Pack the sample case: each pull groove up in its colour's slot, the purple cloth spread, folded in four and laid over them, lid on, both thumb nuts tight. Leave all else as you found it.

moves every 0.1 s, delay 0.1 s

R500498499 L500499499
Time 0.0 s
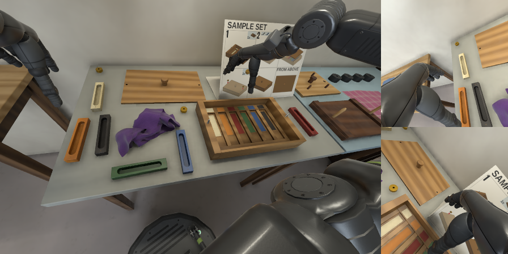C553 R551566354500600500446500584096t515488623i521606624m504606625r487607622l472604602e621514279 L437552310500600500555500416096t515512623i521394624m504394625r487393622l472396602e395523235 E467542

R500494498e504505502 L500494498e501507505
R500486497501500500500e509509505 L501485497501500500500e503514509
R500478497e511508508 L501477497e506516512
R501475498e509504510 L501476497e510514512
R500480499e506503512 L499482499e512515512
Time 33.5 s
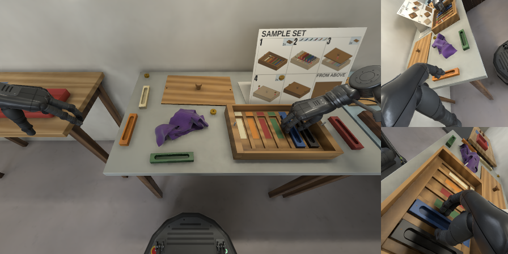C554 R600608330502600500400502499035t515522625i524572626m507572626r490541561l478539555e633554258 L407578308500600500406500465096t515512623i523394624m506394625r490460566l479462560e365551232 E500543

R494456498500508500500r500500502
R486452496500515500500r500500502l501500502
R469465491500519500500r500500502
R454481488500520500500
R446493486500520501500r500499501
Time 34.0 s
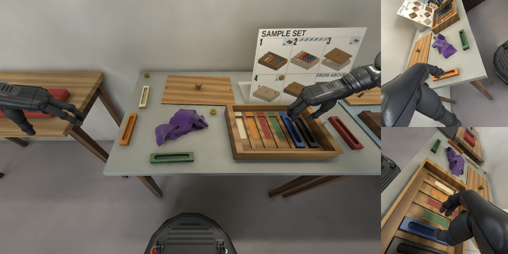C554 R592590328502600499402502519035t515522625i524572626m506571626r490541565l479539559e635550253 L407578308500600500406500465096t515512623i523394624m506394625r490460566l479462560e365551232 E500543

R443497486501521501500e503496491
R443499485501521501500e500495498
R443499485501521501500e498496505
R444499485500521501500e495496513
R444500486500521501500
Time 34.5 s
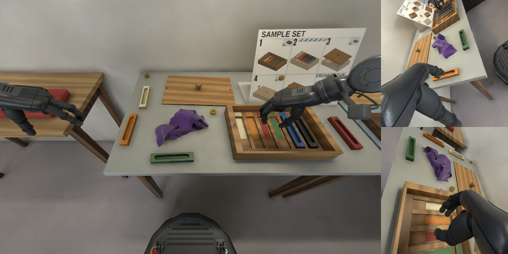C553 R567589322502600500413501549035t515522625i524572626m506571626r490540566l479539560e635549252 L407578308500600500406500465096t515512623i523394624m506394625r490460566l479462560e365551232 E500543

R443498486500521501500
R443500486500521501500
R443499486500521501500
R444499486500521501500e466489553
R444499486501521500500
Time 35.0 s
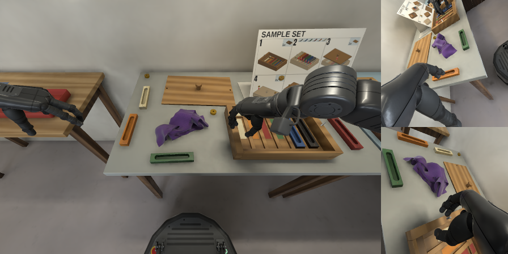C553 R536589314501600499438501578035t515522625i524572626m506571626r490540566l479539560e624546274 L407578308500600500406500465096t515512623i523394624m506394625r490460566l479462560e365551232 E500543

R445499486501521500500
R444499486500521501500
R445498486500521501500e424487550
R445498486500521500500e416485542
R444500485500521500500e411487533
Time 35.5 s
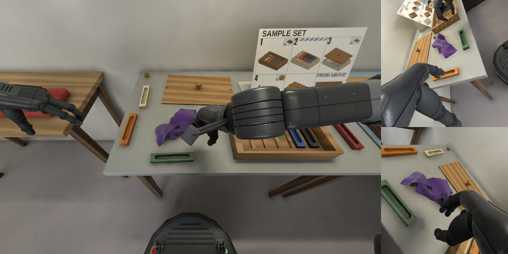C554 R508588307500600500469500595035t515522625i524572626m506571626r490540566l479539560e590539299 L407578308500600500406500465096t515512623i523394624m506394625r490460566l479462560e365551231 E500543

R448507485500519500500
R455515487501516501500e430498513
R470526491501510501500e449498505
R484532495e473504503
R496523498500501500500
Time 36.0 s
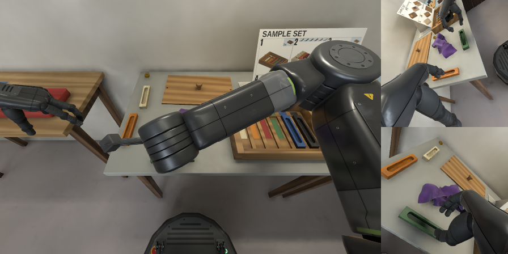C554 R487596301500600500495500600035t515522625i524572626m506571626r490540566l479539560e561538306 L408578308500600500406500465096t515512623i523394624m506394625r490460566l479462560e366551232 E500543

R500510499
hold
hold
hold
hold
hold
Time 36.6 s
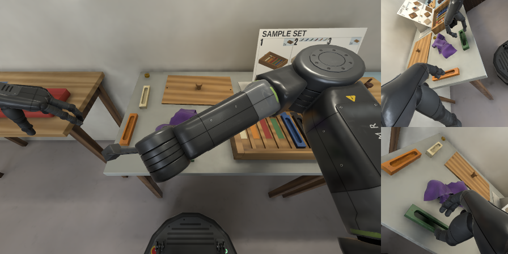C554 R486600301500600500495500600035t515522625i524572626m506571626r490540566l479539560e559539306 L408578308500600500406500465096t515512623i523394624m506394625r490460566l479462560e365551232 E500543

R502498499
hold
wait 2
R500505499t500499500i500501500m500502500
R500511499t500497500i500503500m500503500
R500516499
